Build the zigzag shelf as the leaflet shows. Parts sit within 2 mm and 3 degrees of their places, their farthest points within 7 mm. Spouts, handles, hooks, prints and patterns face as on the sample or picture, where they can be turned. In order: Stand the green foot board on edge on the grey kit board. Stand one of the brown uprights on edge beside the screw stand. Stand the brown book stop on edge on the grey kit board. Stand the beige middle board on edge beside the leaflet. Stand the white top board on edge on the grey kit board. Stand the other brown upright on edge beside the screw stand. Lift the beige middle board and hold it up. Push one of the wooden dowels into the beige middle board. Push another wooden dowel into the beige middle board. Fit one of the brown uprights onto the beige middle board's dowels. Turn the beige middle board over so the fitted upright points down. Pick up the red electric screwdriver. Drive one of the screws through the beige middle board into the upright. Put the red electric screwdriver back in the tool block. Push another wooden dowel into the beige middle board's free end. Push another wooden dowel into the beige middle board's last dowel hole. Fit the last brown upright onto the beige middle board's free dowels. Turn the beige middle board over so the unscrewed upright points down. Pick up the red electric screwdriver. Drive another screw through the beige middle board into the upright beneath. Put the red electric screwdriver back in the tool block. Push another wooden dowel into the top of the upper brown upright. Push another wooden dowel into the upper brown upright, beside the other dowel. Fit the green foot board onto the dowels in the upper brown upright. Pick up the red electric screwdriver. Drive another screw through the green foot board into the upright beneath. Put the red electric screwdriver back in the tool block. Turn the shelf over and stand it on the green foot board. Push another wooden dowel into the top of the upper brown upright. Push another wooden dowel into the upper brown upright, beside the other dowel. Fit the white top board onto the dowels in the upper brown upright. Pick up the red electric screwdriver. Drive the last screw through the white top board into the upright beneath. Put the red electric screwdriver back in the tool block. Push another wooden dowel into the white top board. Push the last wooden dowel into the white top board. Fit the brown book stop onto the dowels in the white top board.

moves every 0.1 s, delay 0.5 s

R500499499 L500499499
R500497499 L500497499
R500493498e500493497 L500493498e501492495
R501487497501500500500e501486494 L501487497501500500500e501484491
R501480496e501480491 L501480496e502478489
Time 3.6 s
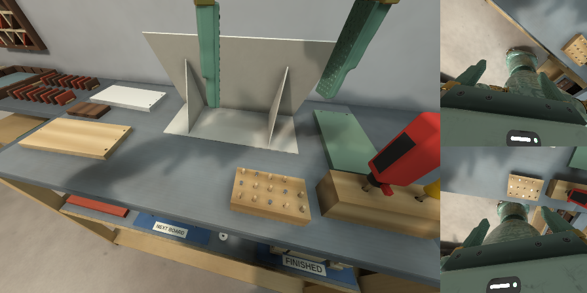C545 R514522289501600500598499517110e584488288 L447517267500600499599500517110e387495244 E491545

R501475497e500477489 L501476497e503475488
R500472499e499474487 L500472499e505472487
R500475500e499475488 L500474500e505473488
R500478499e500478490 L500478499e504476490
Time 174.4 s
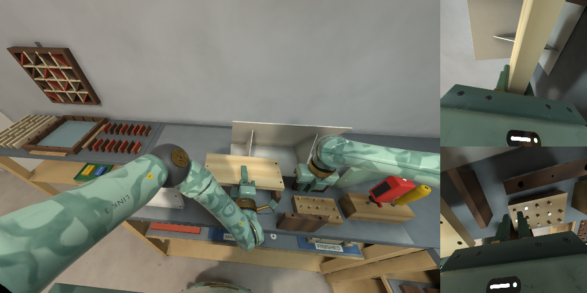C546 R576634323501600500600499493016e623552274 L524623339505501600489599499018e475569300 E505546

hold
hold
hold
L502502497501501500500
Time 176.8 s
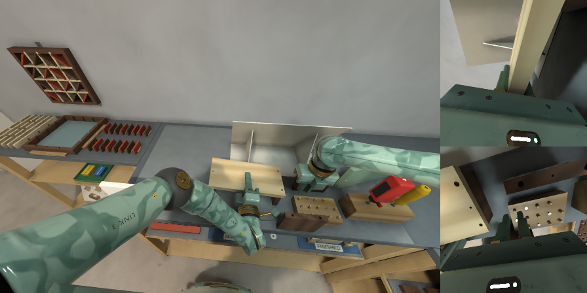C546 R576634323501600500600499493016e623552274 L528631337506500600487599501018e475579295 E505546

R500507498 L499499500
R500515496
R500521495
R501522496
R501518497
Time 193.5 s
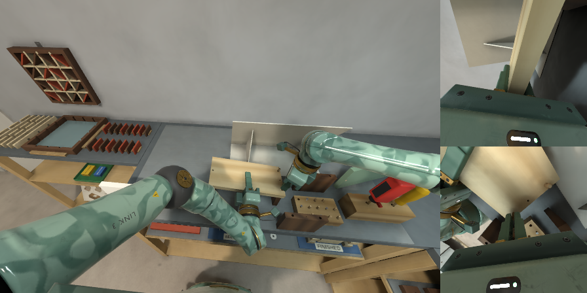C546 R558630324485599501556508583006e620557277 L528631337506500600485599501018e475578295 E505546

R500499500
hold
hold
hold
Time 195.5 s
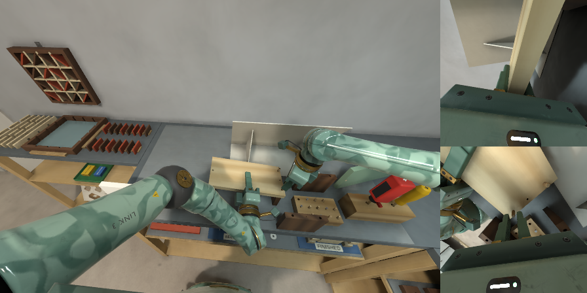C546 R558626324485599501555508583000e620555276 L528631337506500600485599501018e475578295 E505546

R499508499
R498508499
R498508500
R498510499
R499509499
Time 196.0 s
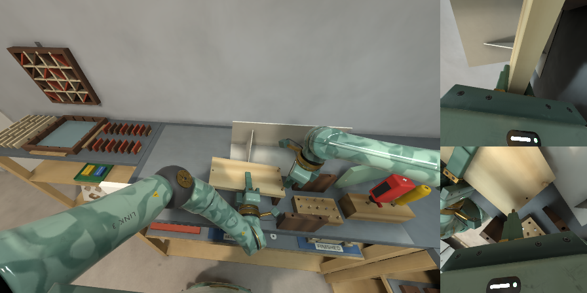C546 R558627324485599501555508583000e620556276 L528631337506500600485599501018e475578295 E505546

hold
hold
R500503499
R501499499
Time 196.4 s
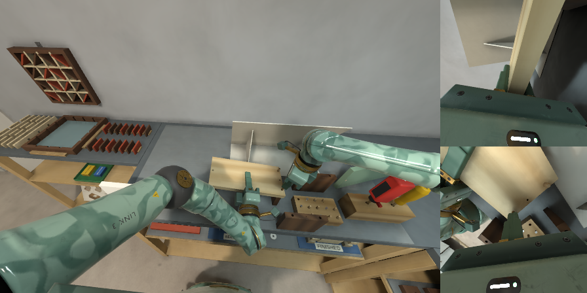C546 R558629324485599501555508583000e620557277 L528631338506500600485599501018e475578295 E505546

R505491501500499499500
R511482503501497499500
R521478505501493498500
R531480508501490497540
R539485512501486496540
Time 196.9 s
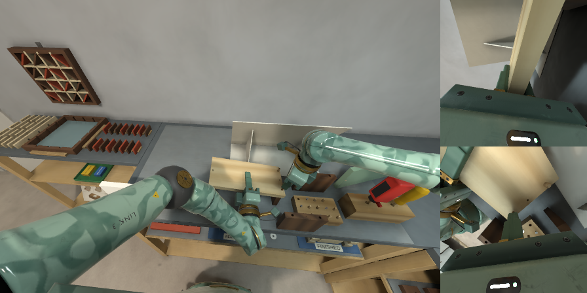C546 R558629324485599501555508583000e620557277 L528631337506500600485599501018e475578295 E505546

R543491513501482495539
R546496514502481494500
R546500514502481494500
R543502514501483495500
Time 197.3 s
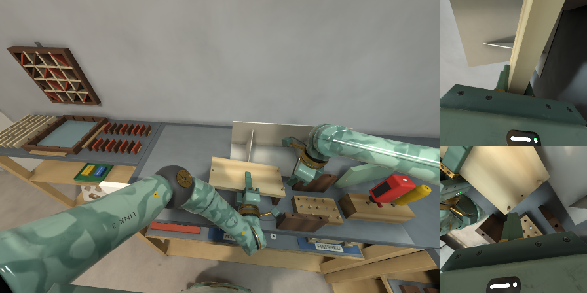C546 R565623326487599501549506587000e623553274 L528631337506500600485599501018e475578295 E505546

R538504512500486495500
R528504509500490496500
R517503505501494498500
R508501502501497499500
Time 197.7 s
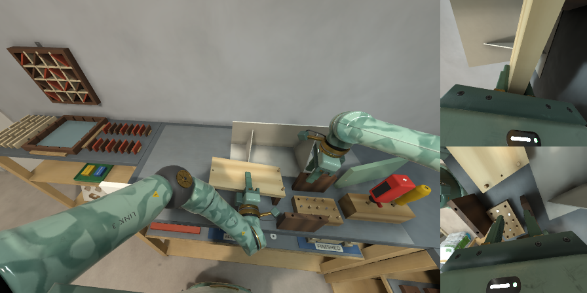C546 R583620332494600500526501596042e626551271 L528631337506500600485599501018e475578295 E505546

hold
hold
hold
hold
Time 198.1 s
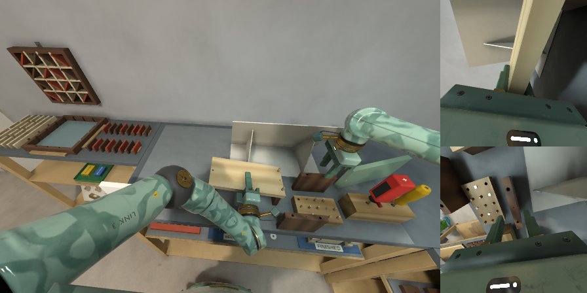C546 R598621337500600500508500600042e626552270 L528631337507500600485599501018e475578295 E505546

hold
hold
hold
R500504499
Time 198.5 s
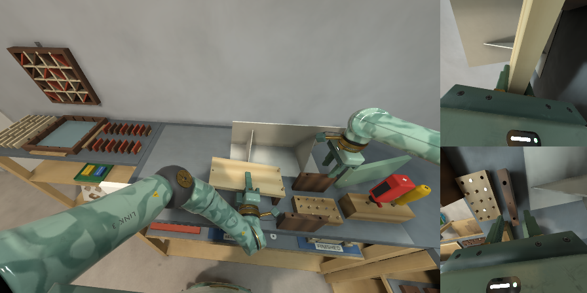C546 R599622337500600500507500600042e626552270 L528631337506500600485599501018e475578295 E505546

R500510499
R501517499
R501523498499500500500
R501527499
R500528499
R500527500
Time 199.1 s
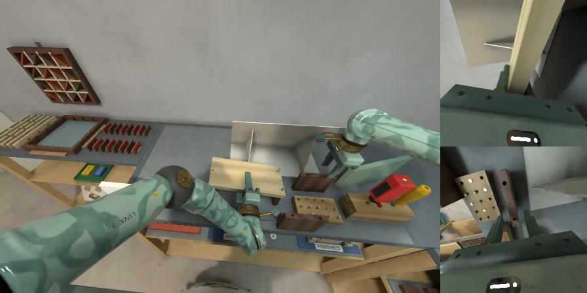C546 R599624337500600500506500600042e626553270 L528631337506500600485599501018e475578295 E505546

R500524500501500500486e495508504
R500516500
R500508499
R500503499
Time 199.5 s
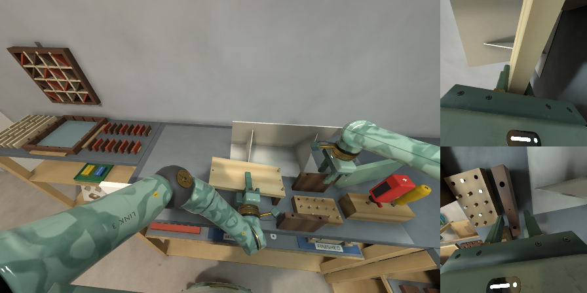C546 R599636336500600499506501600042e624558271 L528631337506500600485599501018e475578295 E505546

hold
hold
R500500499500500500472
hold
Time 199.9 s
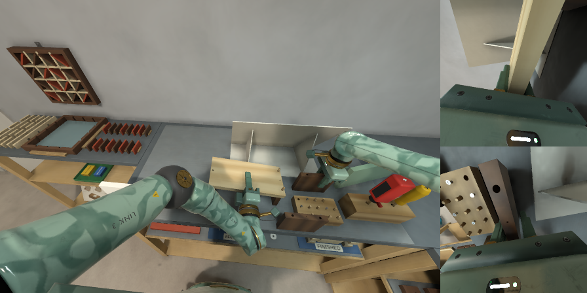C546 R599642336500600500506500600028e622561272 L528631337507500600485599501018e475578295 E505546

hold
hold
R500498500
R500493499
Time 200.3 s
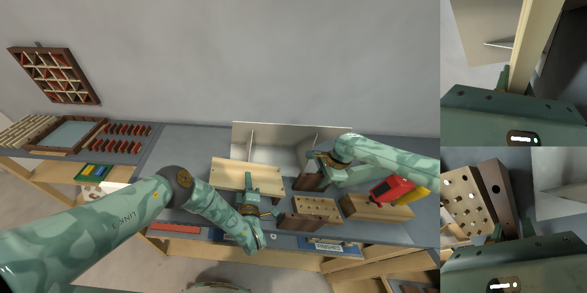C546 R599643336500600500506500600018e622561272 L528631337506500600485599501018e475578295 E505546

R500485499
R499476499
R498470500
R499473500
R500480499
R499489499
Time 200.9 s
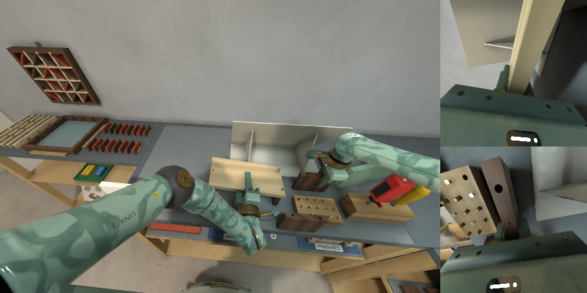C546 R600640336500600500506500600018e623560271 L528631337506500600485599501018e475578295 E505546

hold
hold
hold
hold
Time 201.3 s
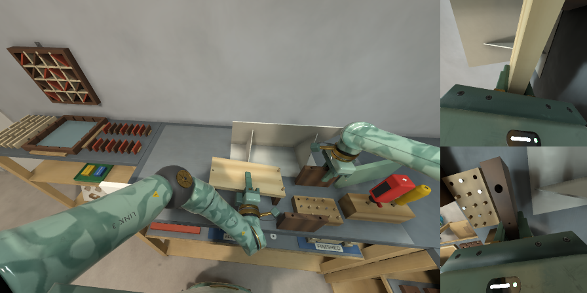C546 R600630336500600500506500600018e625556270 L528631337506500600485599501018e475578295 E505546

hold
R499492499
R498484499500502500500
R496475498500505501500
R494469497500508501500
R490472496500514502500
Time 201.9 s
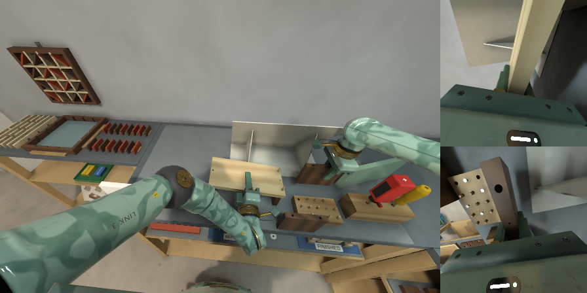C546 R599629336500600500506500600018e625555271 L528631337506500600485599501018e475578295 E505546

R486478496499519502500
R484488495499524502500
R482495495499527503500
R481499495499529503500
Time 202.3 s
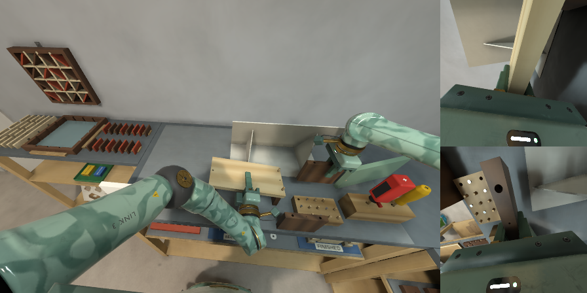C546 R598622336500600500511500599018e626551270 L528631337506500600485599501018e475578295 E505546

R481499495499529503500
R481499494498529503500
R481499494498529504500
R481499495498530504500
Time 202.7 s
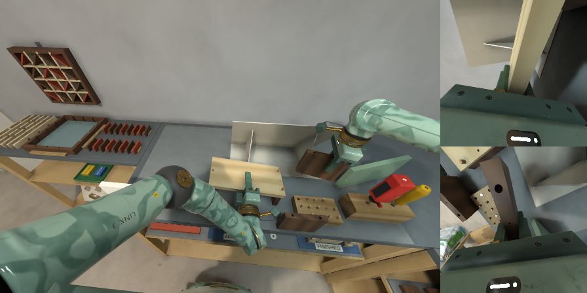C546 R593614334497600500540501592018e627548270 L528631337506500600485599501018e475578295 E505546

R481499495497530503500
R480498494497529503500e498493504
R479496494497528503500
R479496494497526503500
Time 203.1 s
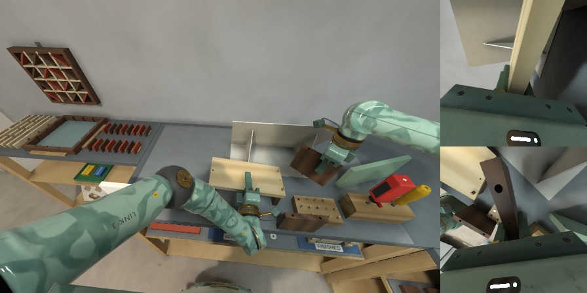C546 R584614332492600500578506562018e626547271 L528631337506500600486599501018e475578295 E505546

R481496494497524503500
R485496496498518502500
R490497497499511502500
R495498498500505501500
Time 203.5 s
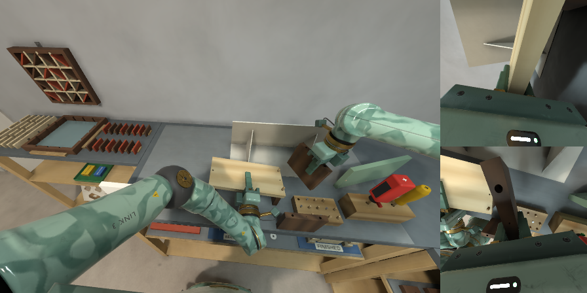C546 R576614330489599500595511529018e625545272 L528631337506500600486599501018e475578295 E505546

R499498499500502500500
hold
hold
hold
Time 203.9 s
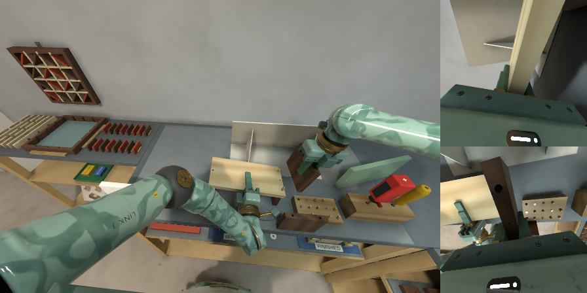C546 R569613328485599501599515498018e624544273 L528631337506500600486599501018e475578295 E505546

hold
hold
R494500499
R488501500
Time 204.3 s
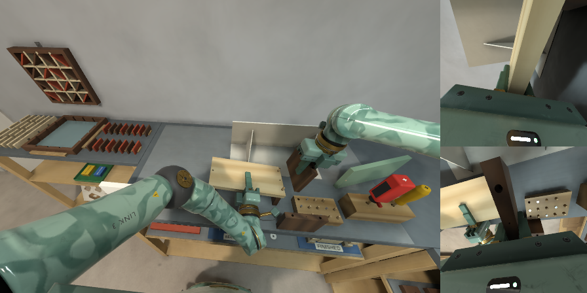C546 R569612328485599501599515495018e624544273 L528631337506500600486599501018e475578295 E505546

R483501500
R482501500
R487504500
R493507500
R497507500
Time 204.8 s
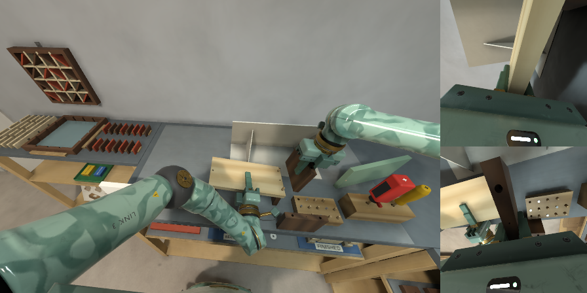C546 R566613328485599501599515495018e623544275 L528631337506500600485599501018e475578295 E505546

R498506499
R499505499
R499504499
R500502499
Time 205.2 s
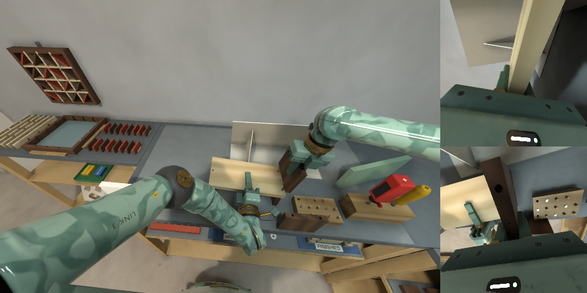C546 R561615328485599501599515495018e621546278 L528631337506500600486599501018e475578295 E505546

hold
hold
R500503499
R499506499
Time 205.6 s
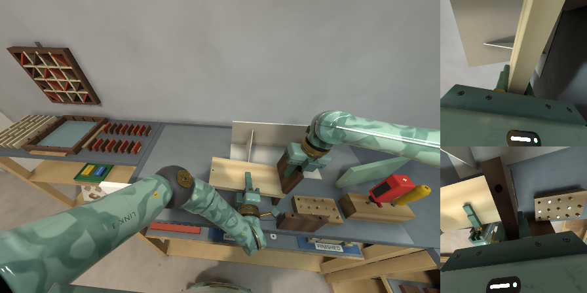C546 R560617328485599502599515495018e620547278 L528631337507500600485599501018e475578295 E505546

R499508499
R499510499
R499511499
R498512499
R498513499
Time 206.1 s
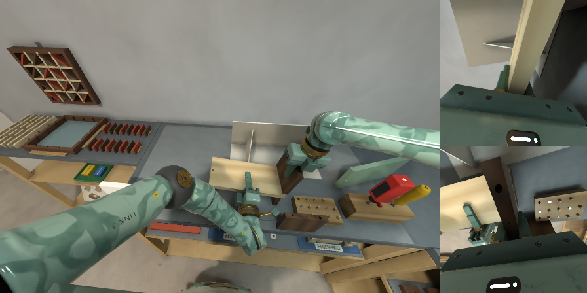C546 R560618328485599501599515495018e620547278 L528631337506500600485599501018e475578295 E505546

R498514499
hold
hold
hold
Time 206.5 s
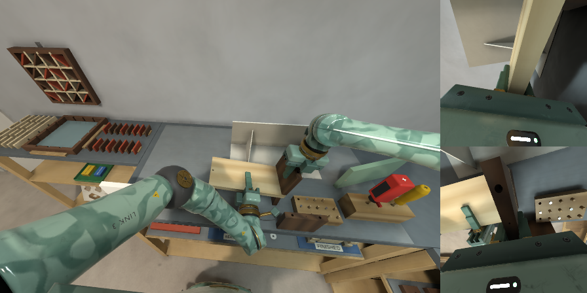C546 R560620329485599501599515495018e620548279 L528631338506500600485599501018e475578295 E505546

R499513499
R499515499
hold
R498514499
hold
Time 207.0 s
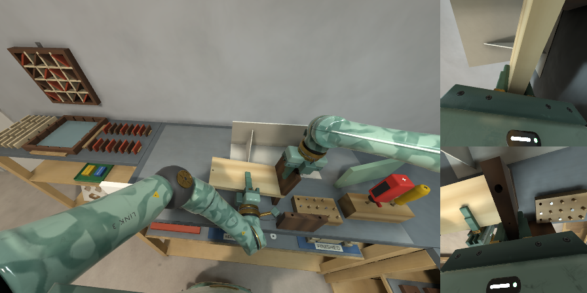C546 R560621329485599502599515495018e620549279 L528631338506500600485599501018e475578295 E505546

hold
R499513499
R499510499
R500507499
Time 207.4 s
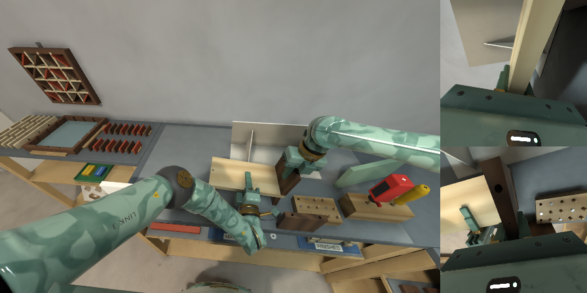C546 R560621329485599502599515495018e620549279 L528631338506500600485599501018e475578295 E505546

R500503499
R500501499499500500522
R500500499
hold
hold
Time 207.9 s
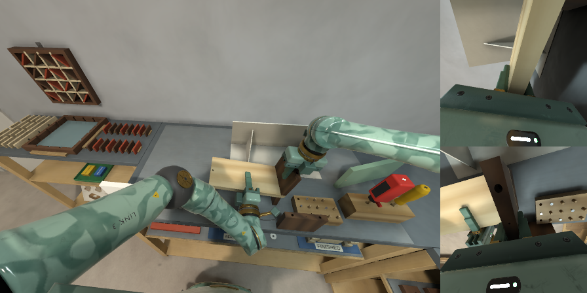C546 R560621329485599502599515495018e620549279 L528631337506500600485599501018e475578295 E505546

R500497499
R501489499
R503479499
R504471499
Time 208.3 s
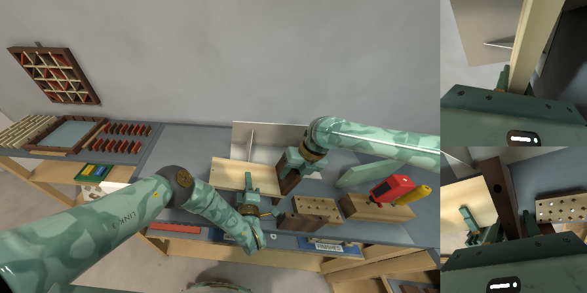C546 R560621328485599501599515495040e620549279 L528631337507500600485599501018e475578295 E505546

R504468498
R504470498
R504475499
R502484499
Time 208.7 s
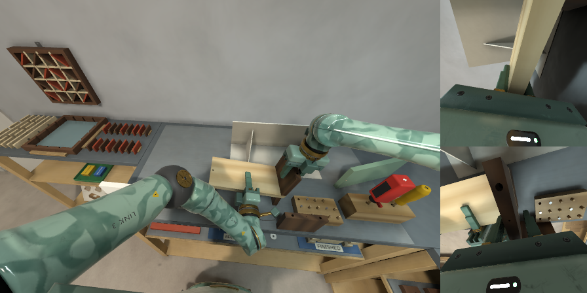C546 R560617328485599501599515495040e621547278 L528631337507500600485599501018e475578295 E505546

hold
hold
hold
hold
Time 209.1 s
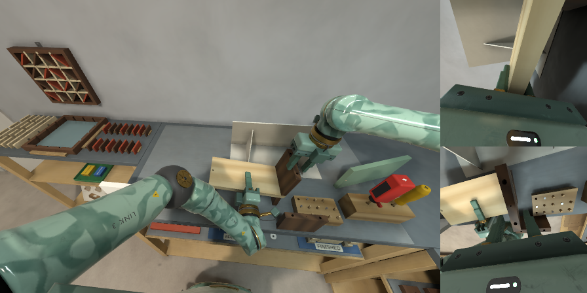C546 R562604328485599502599515495040e623541276 L528631337506500600485599501018e475578295 E505546

hold
hold
R499500500
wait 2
R500500499
R501499499
R505495498 L500495499
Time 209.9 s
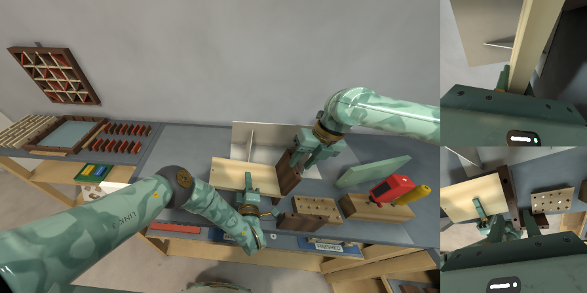C546 R562603328485599501599515495040e622540276 L528631337506500600485599501018e475578295 E505546

R512489497500500499500 L500490499500500501500e494499504
R521481495 L500481500501500504500e487498508
R530474493500500498500 L500472500502500507500e482497511
R539473492500500498500 L499461500502500513500e479493514
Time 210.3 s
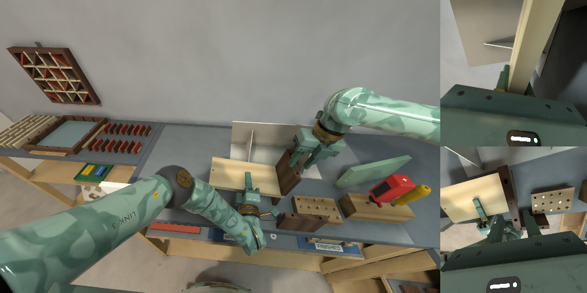C546 R562603328485599501599515495040e623540276 L528631337506500600485599501018e475578295 E505546

R545476491499500497520 L499453500502500518500e478489515
R550483489499501496500 L499448501503500522500
R553490489499501496500 L499448501503500523500
R556496489500500496500 L499452500503500524500
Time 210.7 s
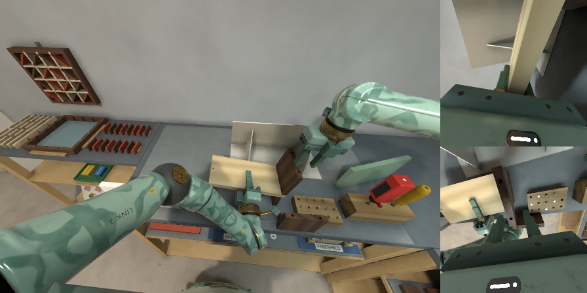C546 R569597327486599501599514495040e627537271 L528626337506501600480598501018e470577298 E505546

R557500489500500495500 L499458500503500524500
R557503489499501495500 L499470500503500524500e502475507
R555506489499501496500 L499481501503500524500e506478504
R551509490500500497500 L499490501503500524500e507482502
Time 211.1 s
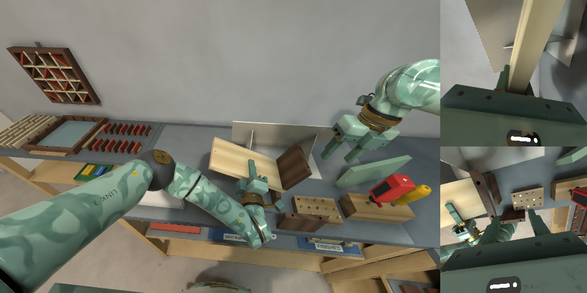C546 R589588323491600501599509494060e633535259 L527607338507501600451587502018e463568304 E505546

R545510491500500497500 L499495500503500524500e507485501
R532508494500500497500 L499498500503500524500e508487500
R520505496 L499499500502500524500
R510502498 L499499500502500524500e503494500
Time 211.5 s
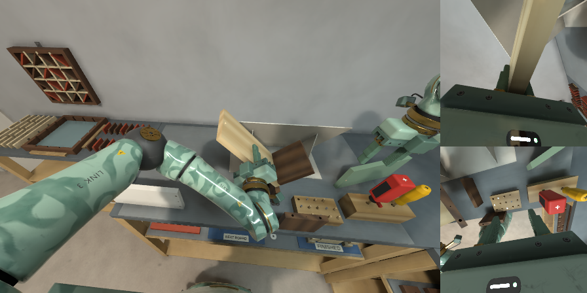C546 R613589320496600500600504493060e637537248 L527592338507501600422563505018e463557308 E505546

L499498500502500524500
L498498500502500525500e499500500
L499498500503500525500
L498499500503500524500e499503500
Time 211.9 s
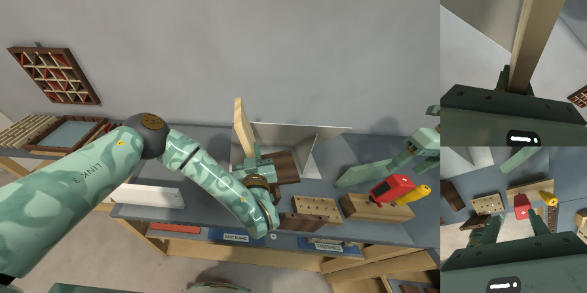C546 R630593317500600500600500494060e638538244 L526591338507500600405529507018e466551308 E505546

L499499500502500524500e499500501
L499499500502500525500e498501501
L499498500503500525500e500499500
L498498500503500525500e499500500
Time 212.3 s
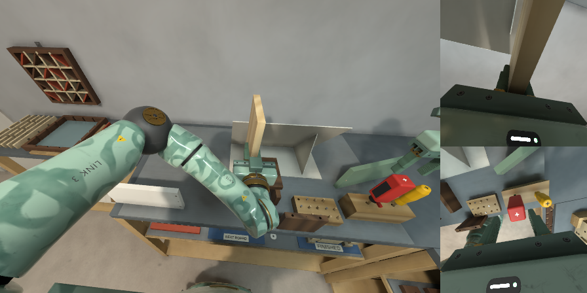C546 R632593316500600500600500494060e639538243 L526591339507500600401486507018e466550308 E505546

L499498500502500525500e498497501
L499498500502500525500e498499501
L499499500502500525500e500498500
L499505501502500525500e501504499
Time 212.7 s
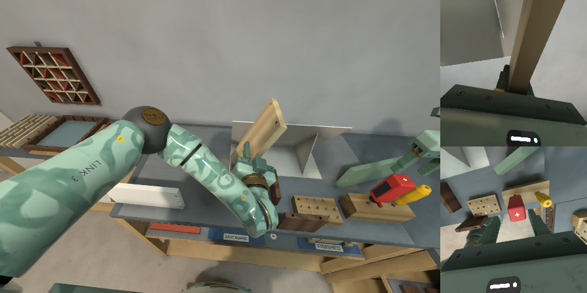C546 R632593316500600500600500494060e639538243 L526591339507500600411454506018e466550308 E505546

L499513501503501525500e499510499
L498525500502501525500e501519497
L498534501502500525500e504524494
L498542500502500526500e505531491
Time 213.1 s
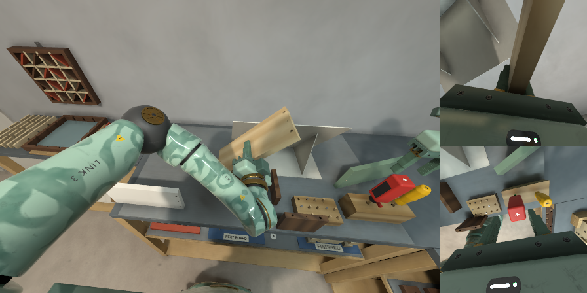C546 R632593316500600500600500494060e639538243 L525591339507500600435424505018e466549308 E505546

L498545500502500526500e504534489
L498543500502500524500e503532488
L498538500501500521500e503528488
L499528499501500516500e501522490
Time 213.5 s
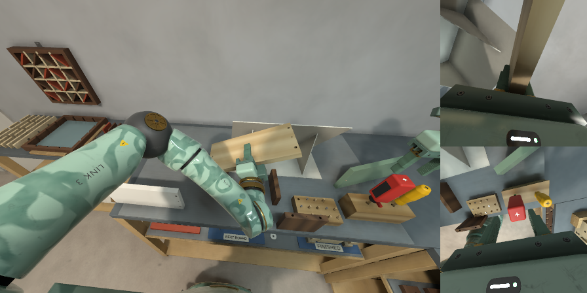C546 R632593316500600500600500494060e639538243 L525599340508500600467406503018e467556307 E505546

L499518499501500510500e499516493
L499508499500500505500e499508496
hold
hold
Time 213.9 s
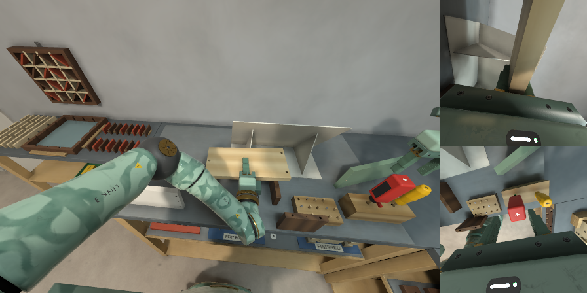C546 R632593316500600500600500494060e639538243 L524617340508499600503400499018e468570302 E505546

hold
hold
L500498500
hold
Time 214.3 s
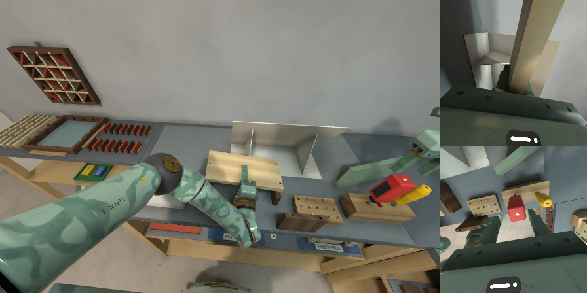C546 R632593316500600500600500494060e639538243 L524624340508500600515401499018e468574300 E505546

L500498499501500501500
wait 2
L502502497
L505506494e502510494
L506508492e502514492
L505508493e501512492
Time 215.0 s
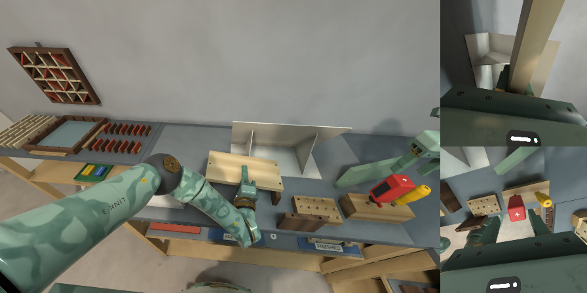C546 R632593316500600500600500494060e639538243 L524624340508500600515401499018e468574300 E505546

L503504496
hold
hold
hold
